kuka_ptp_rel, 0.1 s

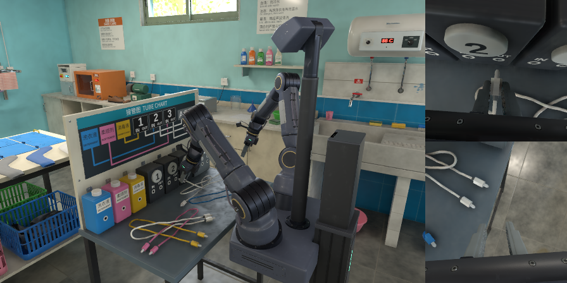R joints 2 16 -40 105 20 41 -78, 419 -426 117, 32 14 -94, 39 -92 0, 30. L joints -27 57 10 84 -63 44 77, 562 -69 67, 45 0 -89, 1 -100 0, 17. Torso joints 516. Base. Camera -293 976 691, 52 -80 -31, -84 -54 -1

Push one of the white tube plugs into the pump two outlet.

L: GRIP(0.0)
